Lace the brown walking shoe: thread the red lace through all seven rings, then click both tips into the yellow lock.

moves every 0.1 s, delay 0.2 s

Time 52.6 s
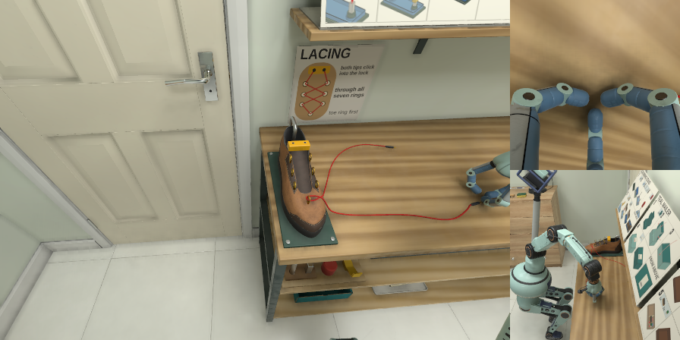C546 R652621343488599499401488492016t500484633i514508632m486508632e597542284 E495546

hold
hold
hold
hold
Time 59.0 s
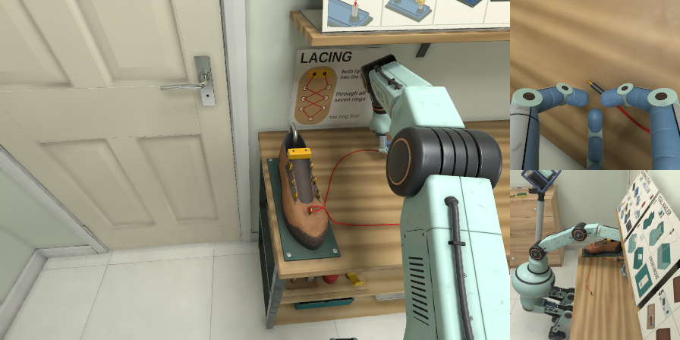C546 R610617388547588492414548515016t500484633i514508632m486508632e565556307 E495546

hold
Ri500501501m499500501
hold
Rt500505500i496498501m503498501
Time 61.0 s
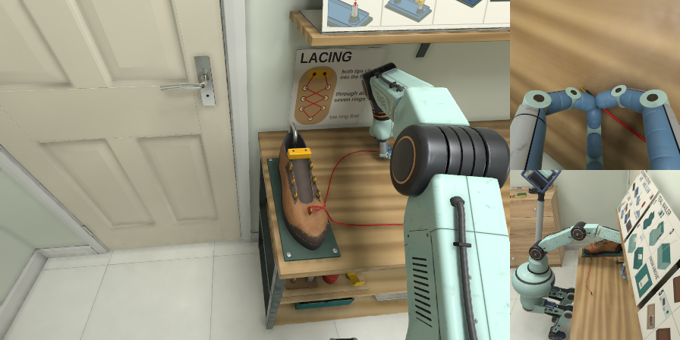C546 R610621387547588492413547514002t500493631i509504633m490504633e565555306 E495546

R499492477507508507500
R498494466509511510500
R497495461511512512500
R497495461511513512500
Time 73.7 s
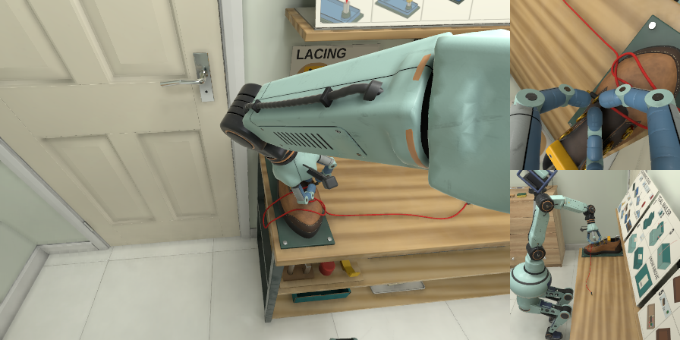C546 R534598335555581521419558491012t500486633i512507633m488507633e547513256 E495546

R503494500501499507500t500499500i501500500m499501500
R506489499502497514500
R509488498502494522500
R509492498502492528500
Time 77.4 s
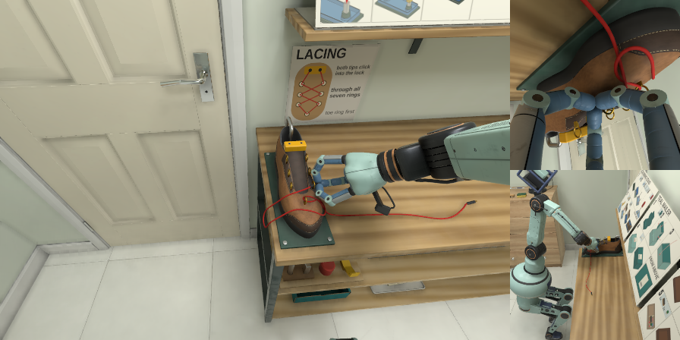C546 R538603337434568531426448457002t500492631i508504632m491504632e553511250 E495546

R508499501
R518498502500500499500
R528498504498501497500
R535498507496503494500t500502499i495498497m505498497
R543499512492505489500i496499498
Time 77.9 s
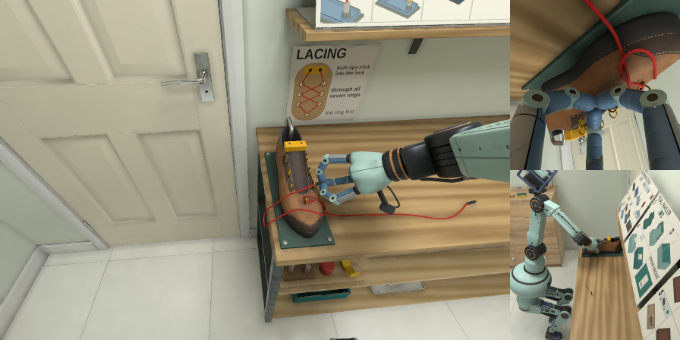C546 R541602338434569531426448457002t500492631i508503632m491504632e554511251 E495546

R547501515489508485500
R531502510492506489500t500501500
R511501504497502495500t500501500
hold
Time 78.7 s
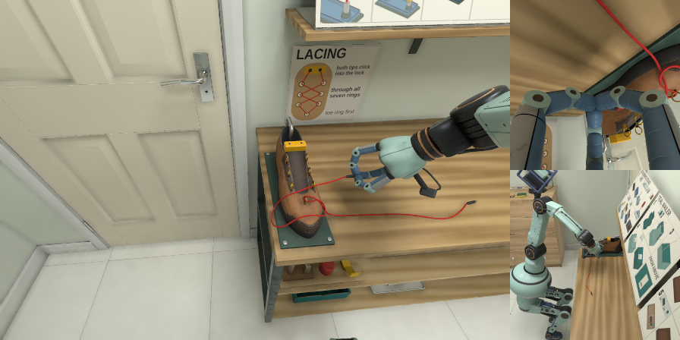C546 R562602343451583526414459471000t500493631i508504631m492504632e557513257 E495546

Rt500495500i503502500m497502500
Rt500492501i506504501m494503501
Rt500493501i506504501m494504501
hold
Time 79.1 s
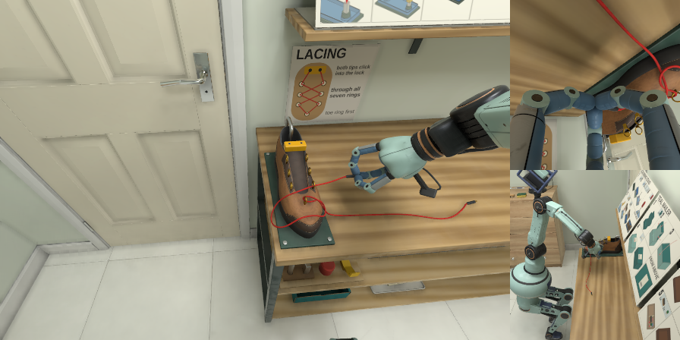C546 R562602343451583526414459471003t500490631i508504631m491505632e557513257 E495546

hold
hold
hold
hold
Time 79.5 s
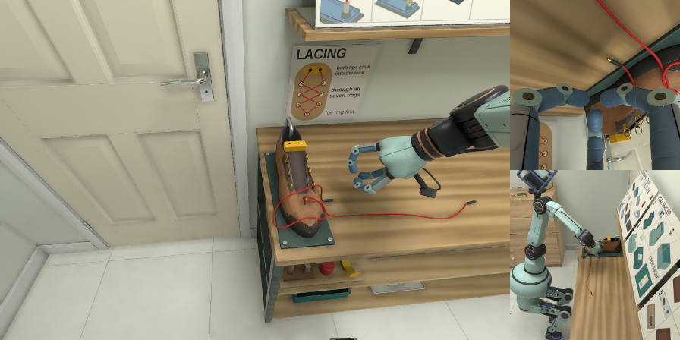C546 R562602343451583526414459471016t500484632i514508632m486508633e557513257 E495546

hold
hold
hold
hold
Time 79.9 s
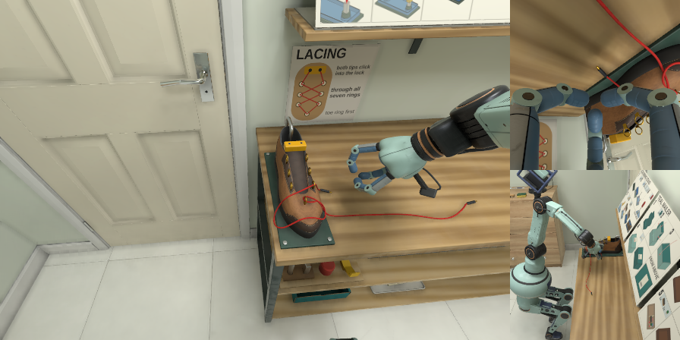C546 R562602343451583526414459471017t500484632i514508633m485509633e557513257 E495546

hold
hold
hold
hold
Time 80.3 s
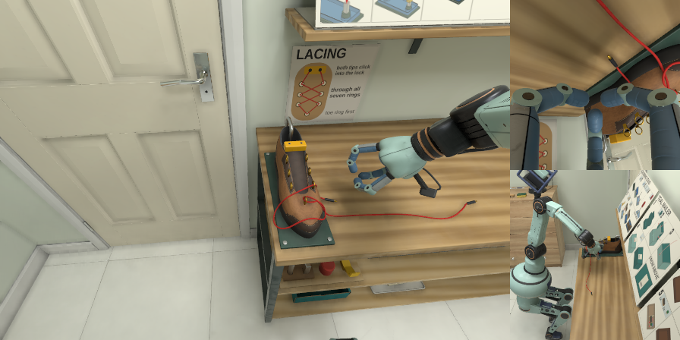C546 R562602343451583526414459471017t500484632i514508633m485509633e557513257 E495546

hold
hold
hold
hold
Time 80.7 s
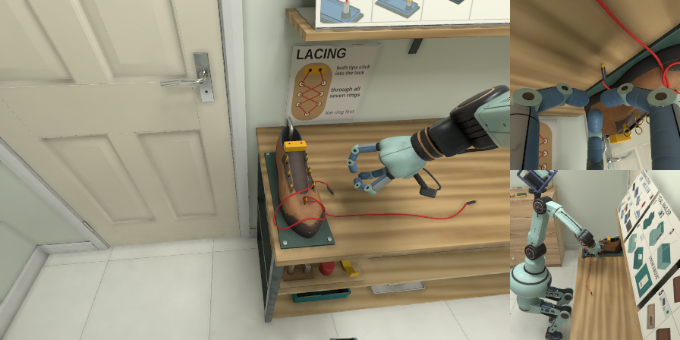C546 R562602343451583526414459471017t500484632i514508633m485509633e557513257 E495546

hold
hold
hold
hold
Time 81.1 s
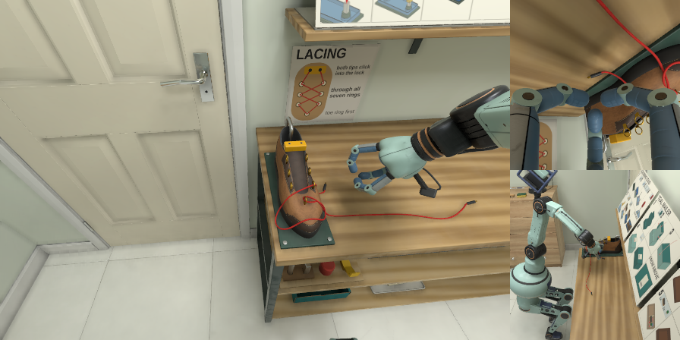C546 R562602343451583526414459471017t500484632i514508633m485509633e557513257 E495546

hold
hold
hold
hold
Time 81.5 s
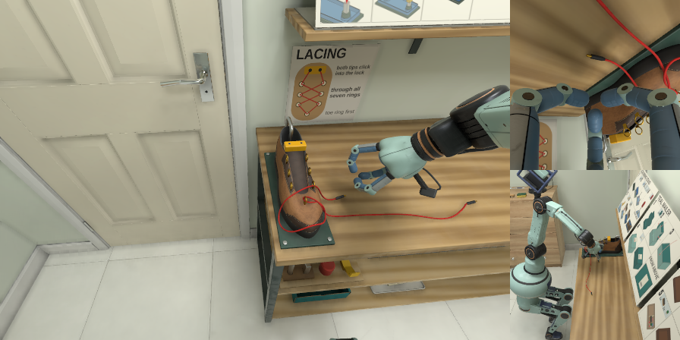C546 R562602343451583526414459471017t500484632i514508633m485509633e557513257 E495546

hold
hold
hold
hold
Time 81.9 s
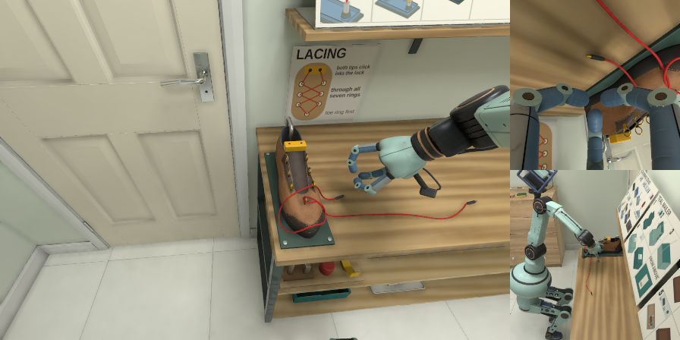C546 R562602343451583526414459471017t500484632i514508633m485509633e557513257 E495546

hold
hold
hold
hold
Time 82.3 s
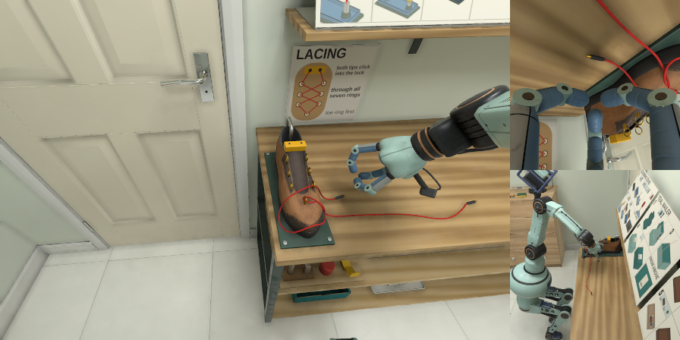C546 R562602343451583526414459471017t500484632i514508633m485509633e557513257 E495546

hold
hold
hold
hold
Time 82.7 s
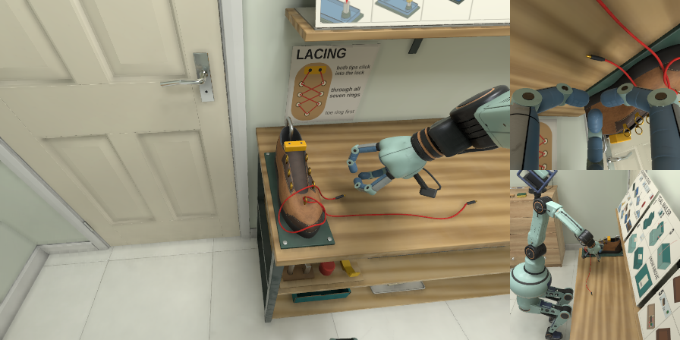C546 R562602343451583526414459471017t500484632i514508633m485509633e557513257 E495546

hold
hold
hold
hold
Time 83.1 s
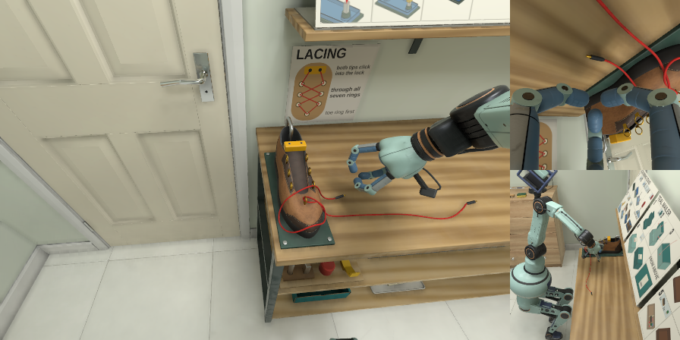C546 R562602343451583526414459471017t500484632i514508633m485509633e557513257 E495546

hold
hold
hold
hold
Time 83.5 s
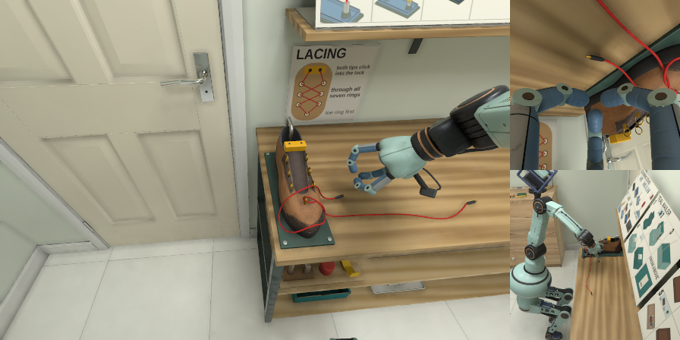C546 R562602343451583526414459471017t500484632i514508633m485509633e557513257 E495546

hold
hold
hold
hold
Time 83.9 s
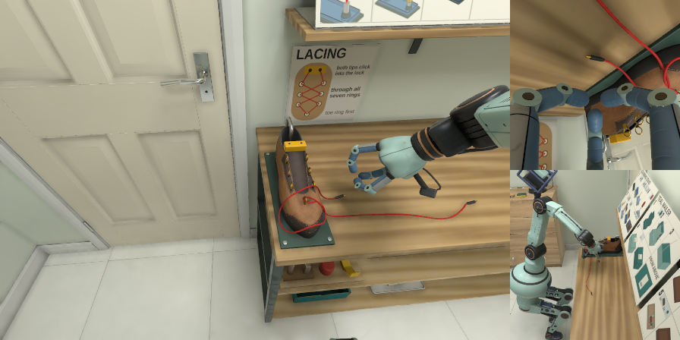C546 R562602343451583526414459471017t500484632i514508633m485509633e557513257 E495546

hold
hold
hold
hold
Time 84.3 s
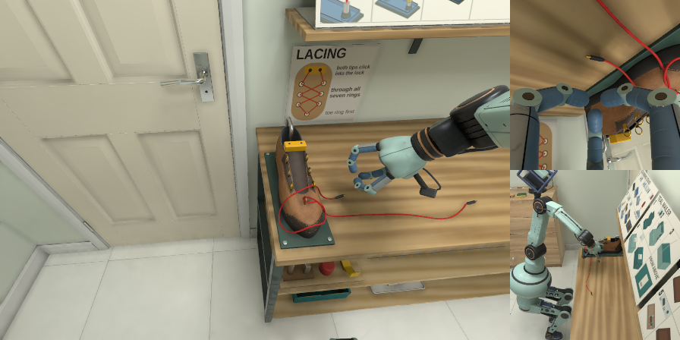C546 R562602343451583526414459471017t500484632i514508633m485509633e557513257 E495546

hold
hold
hold
hold
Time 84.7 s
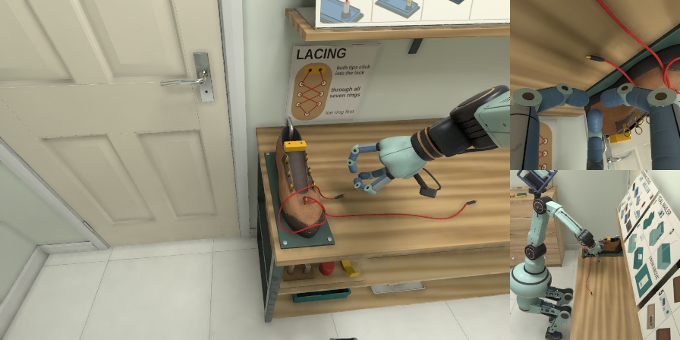C546 R562602343451583526414459471017t500484632i514508633m485509633e557513257 E495546

hold
hold
hold
hold
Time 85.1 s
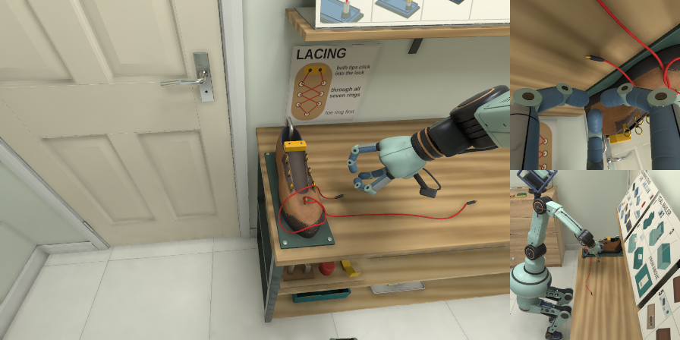C546 R562602343451583526414459471017t500484632i514508633m485509633e557513257 E495546

hold
hold
hold
R499503501497499495500
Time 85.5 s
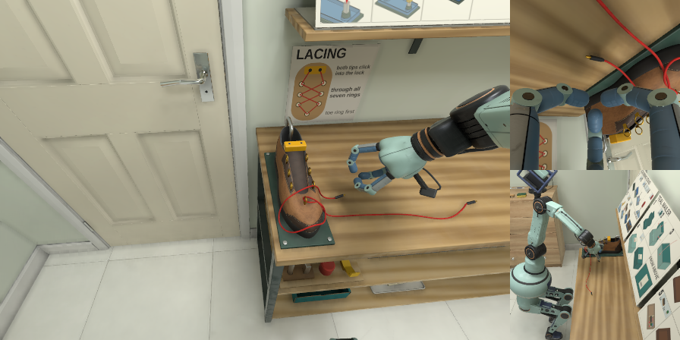C546 R562602343451583526414459471017t500484632i514508633m485509633e557513257 E495546

R498507501494497489500
R496510502492496483500
R496512502491495479500
R496512503490495478500
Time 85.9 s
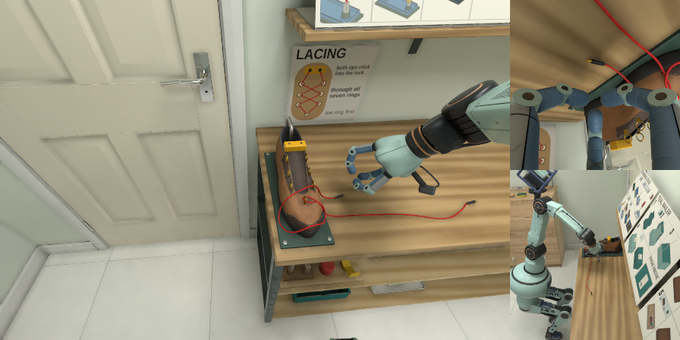C546 R562604343457588521412464470017t500484632i514508633m485509633e557513257 E495546

R496511503490495478500
R496510503492496481500
R497508502494497486500
R499504501497498492500
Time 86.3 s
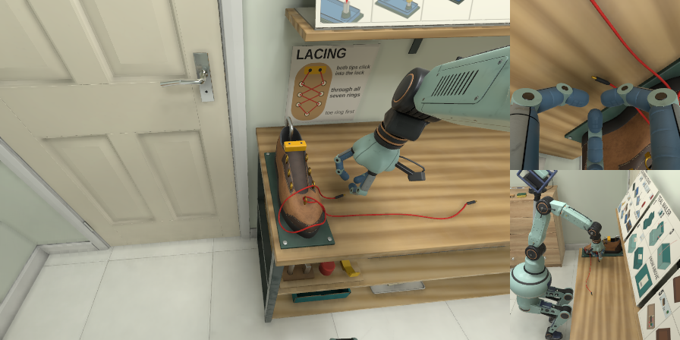C546 R561609344486599506406489467017t500484632i514508633m485509633e555514261 E495546

hold
hold
R498512499500501500500
R496524498500502500500
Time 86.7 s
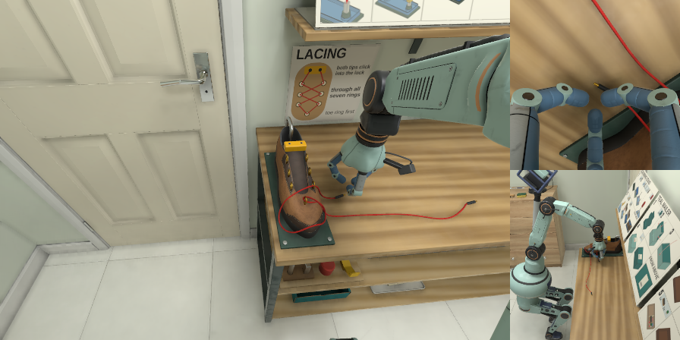C546 R561611345500600500407500464017t500484632i514508633m485509633e554515264 E495546

R496524498
R498516499
R500509499
hold
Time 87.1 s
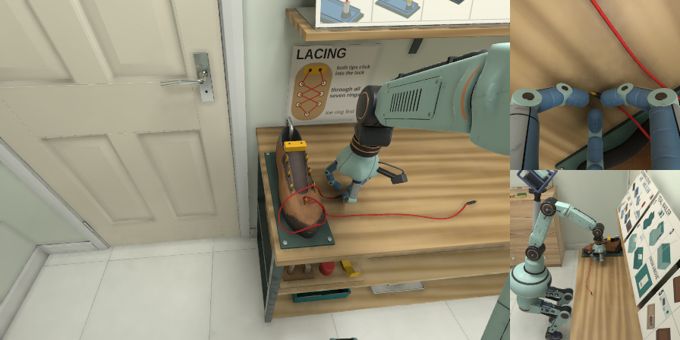C546 R560619344500600500406500466017t500484632i514508633m485509633e554516266 E495546

hold
hold
R500501500
R500502500
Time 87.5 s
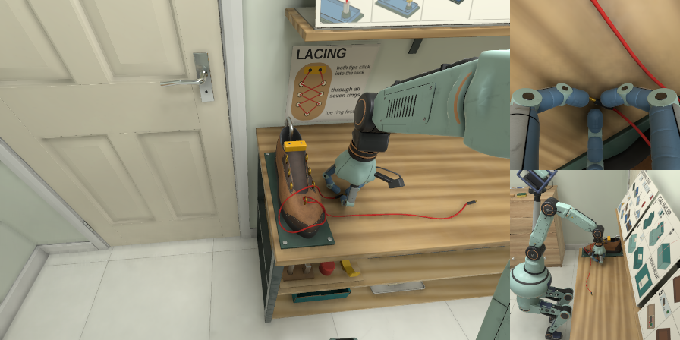C546 R560621344500600500406500466017t500484632i514508633m485509633e554517267 E495546

R500503500
R500504500
R500504500
R500500500
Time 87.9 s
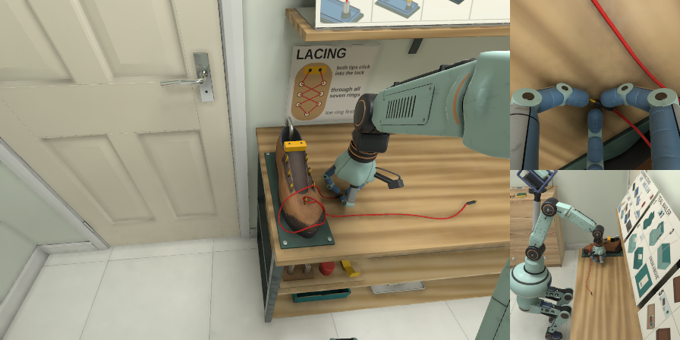C546 R560622344500600500406500466017t500484632i514508633m485509633e554517267 E495546

hold
hold
hold
hold
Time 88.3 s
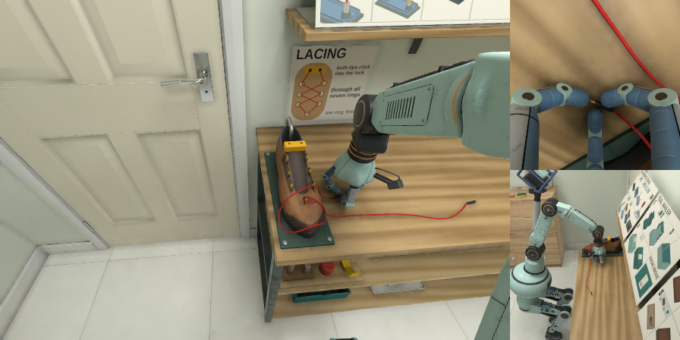C546 R560622344500600500406500466017t500484632i514508632m485509632e554517267 E495546

hold
Rt500505500i496498500m504498500
hold
Rt500505500i496498500m504497500
Rt500504500i496498500m504497500
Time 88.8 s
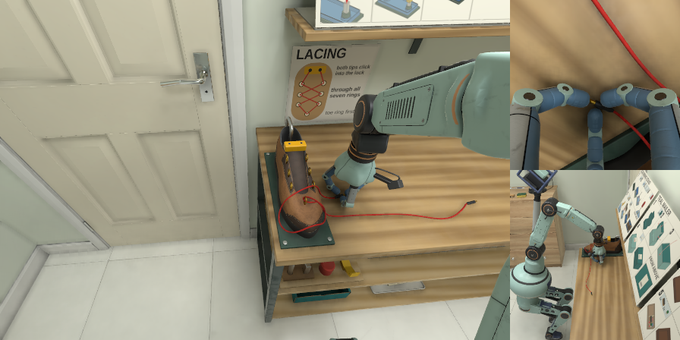C546 R560622344500600500406500466013t500486632i513507632m487508632e554517267 E495546

R500501500t500504500i496498500m504497500
Rt500502500i498499500m502499500
Rt500501499i498499498m502499498
Rt500502497i496498496m504498496
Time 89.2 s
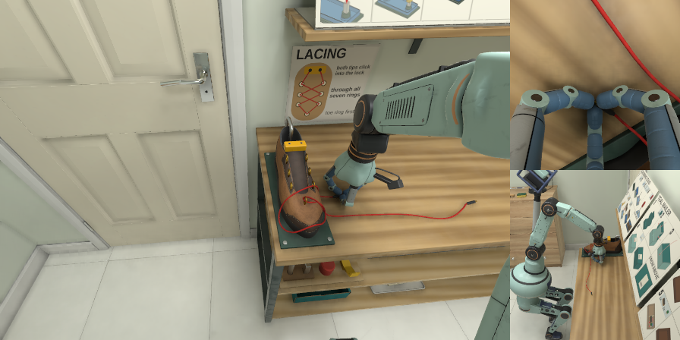C546 R560622344500600500406500466005t500490633i509505633m490505633e554517267 E495546

R500501500
Rt500502498
Rm503499498
Rt500501500
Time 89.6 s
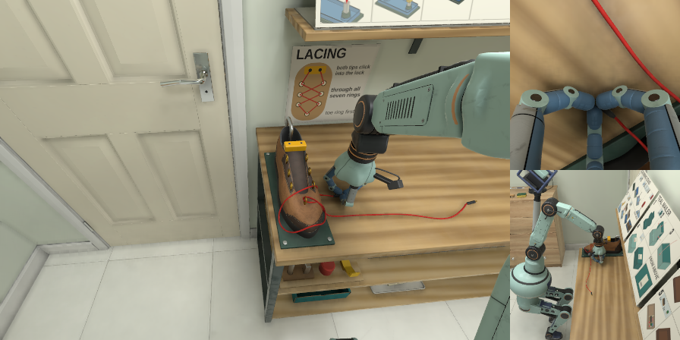C546 R560622344500600500406500466004t500491631i509505632m491505632e554517267 E495546

hold
Rm504499498
hold
R500499500t500501499i496498498
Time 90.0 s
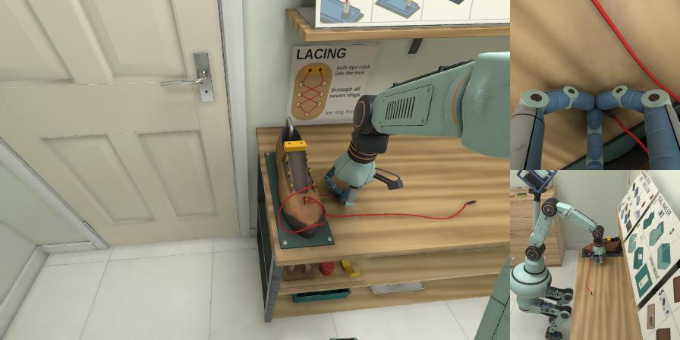C546 R560622344500600500406500466004t500491632i509505632m491505632e554517267 E495546

R500495500
R501489500
R512486503499502501500
R526487508499504502500
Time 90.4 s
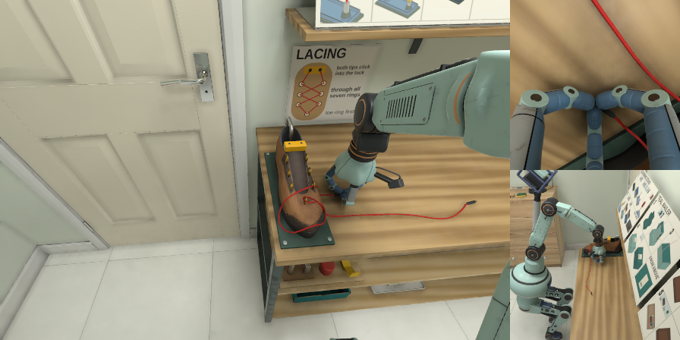C546 R560621344500600500406500466004t500491631i509505632m491505632e554517267 E495546

R540493512499505502500
R549498515499506503500
R553500516500506503500
R554501516500506502500m504500498
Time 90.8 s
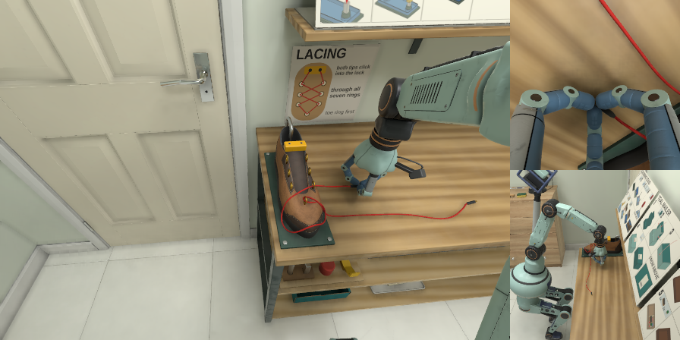C546 R573616348497600499404497471004t500491631i509505632m491505632e557518269 E495546

R553501516499506502500
R554501517499507503500
R554501517500507503500i496499497
R553501515500506502500
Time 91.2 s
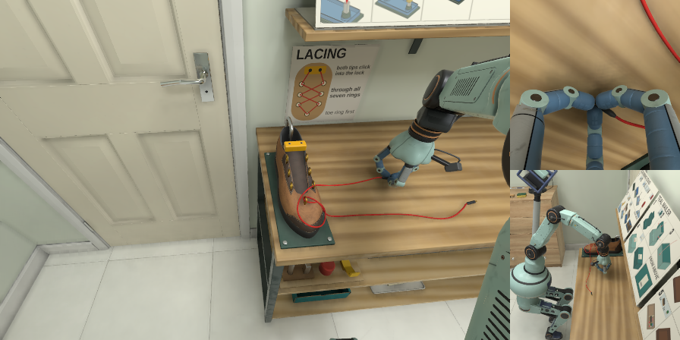C546 R596616355492600498402492481004t500491631i509505632m491505632e566525279 E495546

R542503513500505502500
R529506510500505501500
R510507506500503500500
R494508501
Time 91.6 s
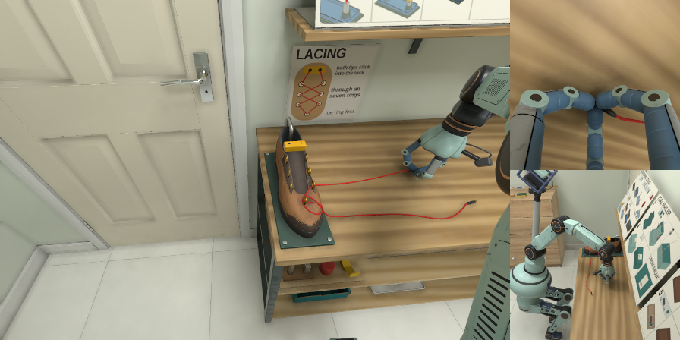C546 R616618361488599498401488489004t500491631i509505632m491505632e579535288 E495546

R488508499
R490506499m503499498
R494503500t500501500
Ri495499497
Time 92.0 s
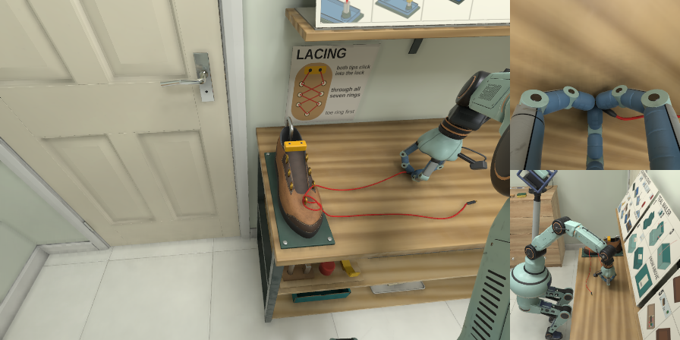C546 R615621362488599498401488491004t500491631i509505632m491505632e580537290 E495546

R500500500
hold
Ri496499498
Ri499500499m501500499
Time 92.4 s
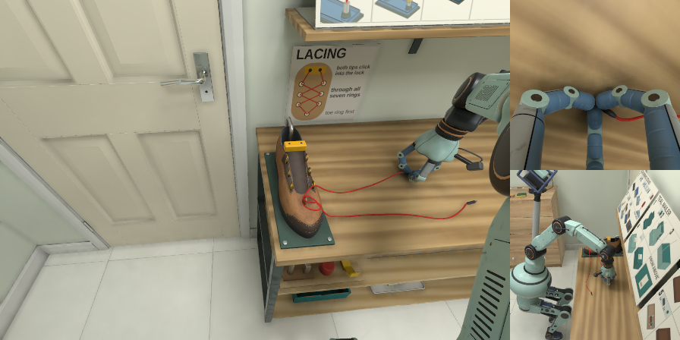C546 R614621362488599499401488491004t500491632i509505632m491505632e579537289 E495546

Rt500499500i501500500m499500500
Rt500497500i503502500m497502500
Rt500494500i504503500m496503500
Rm497502500
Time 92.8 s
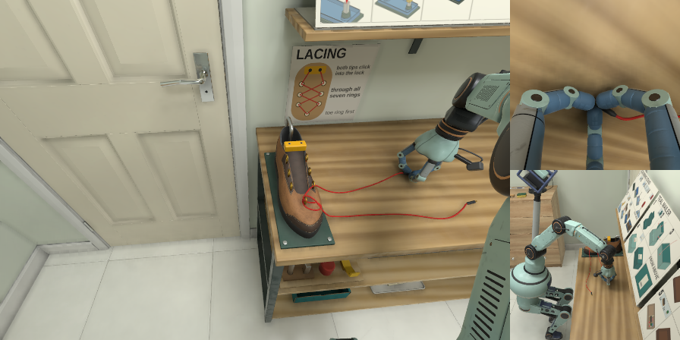C546 R614621362488599499401488491005t500490632i510505632m490505632e579537289 E495546

Rm498501500
Rt500498501
Ri501500501m499501501
hold
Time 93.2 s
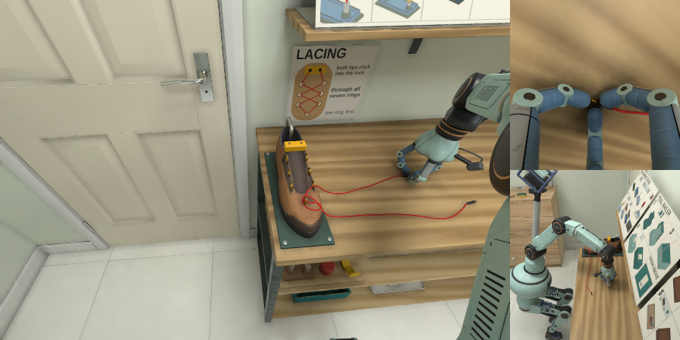C546 R614621362488599499401488491014t500485632i513508632m487508632e579537289 E495546

hold
R498500500501500495500
R496500500501500489500
R494498499501500484500
R494499499501501481500
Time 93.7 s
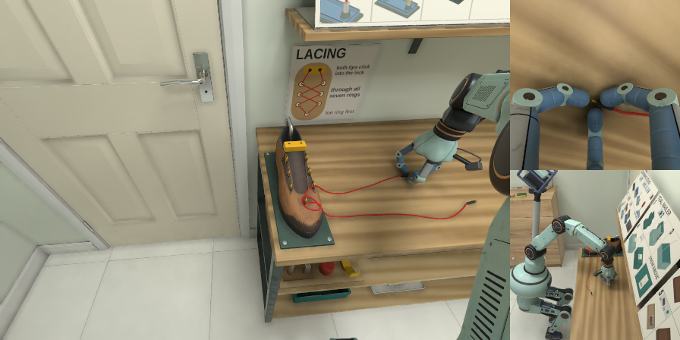C546 R613621362493600499401493491016t500484633i514508633m486508633e578536289 E495546

R494500499502501479500
R493500500502500478500i500501500
R493499500501500479500
R493499500501501480500
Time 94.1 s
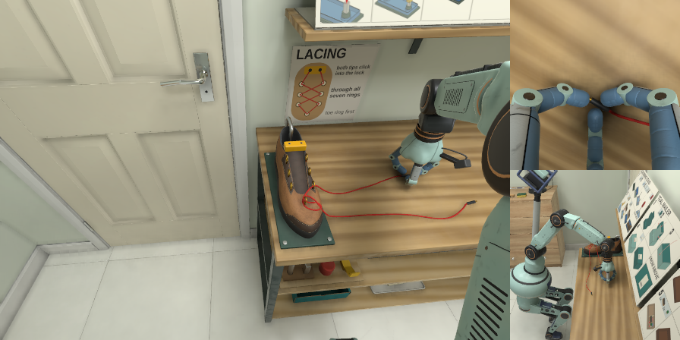C546 R612621361521598502403521492016t500484633i514508633m486508633e569530285 E495546

R495501500501501485500
R497502500501500490500
R499503500
hold
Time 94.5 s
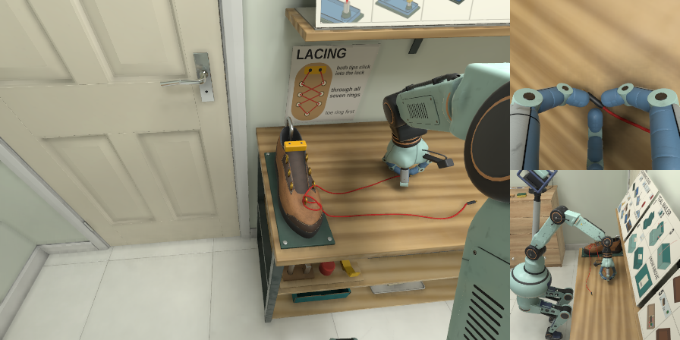C546 R610621362545589503411545493016t500484633i514508633m486508633e562527283 E495546

R500502500500500500500
Rm499501500
hold
hold
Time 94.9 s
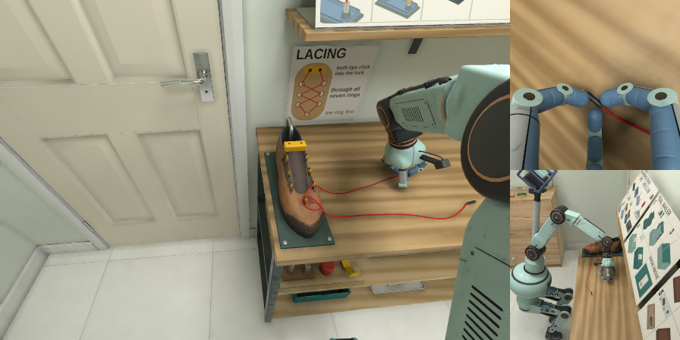C546 R609621362547588504412548493016t500484633i514507632m486508632e561527283 E495546

Rm499501501
hold
Ri500502501m499501501
hold
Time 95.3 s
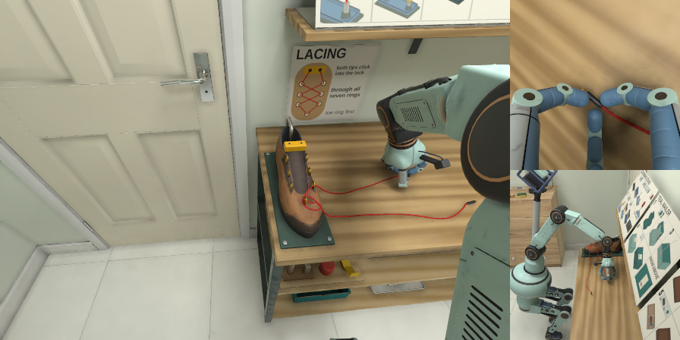C546 R609621362547588504412548493016t500484633i514507632m486508632e561527283 E495546

hold
R500502500499501499500m498502502
Ri500503501
hold
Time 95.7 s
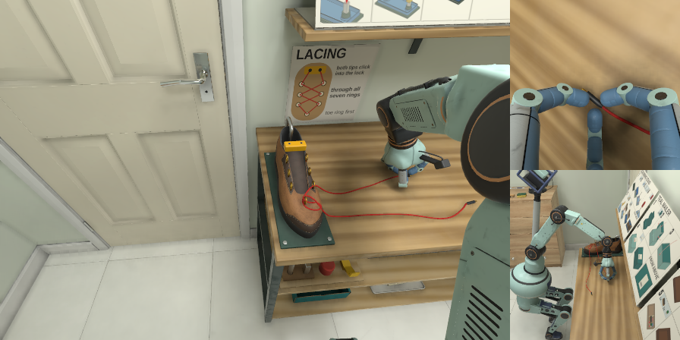C546 R609621362548588504412548493016t500484633i514507632m486508632e561527283 E495546

hold
Ri501503501
Rt500505500i496498501m503498501
R500502500i496498500
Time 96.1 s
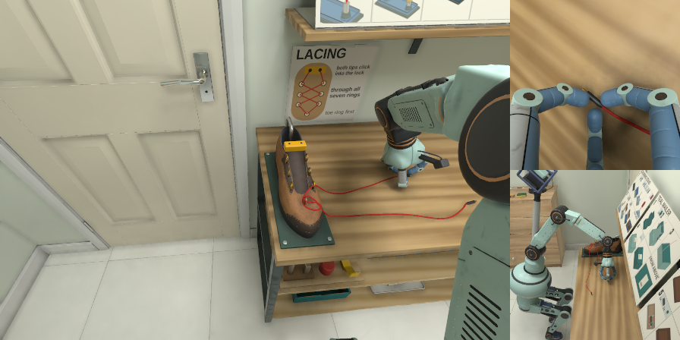C546 R609621362548587503413549494016t500484633i514508632m486508632e561527283 E495546

Rt500505500i496498500m504498500
R501501500t500505500i495497500m505498500
Rt500505500m505498500
R500500500t500505500i496498500
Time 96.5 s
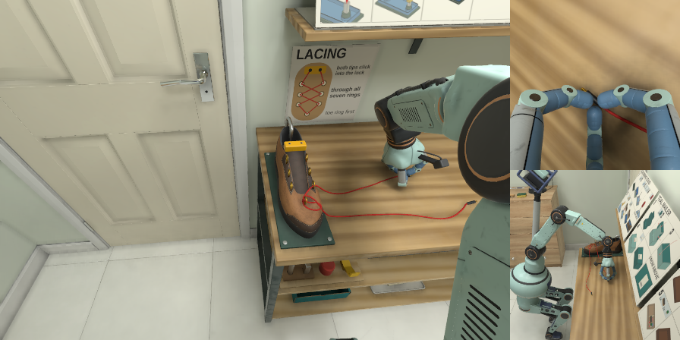C546 R609621362548587503413548494007t500489633i510506632m489506632e561527283 E495546

Rt500503500i499499499m501500499
Rt500501498i496498496m504498496
Rt500501498i495497496m505498496
hold
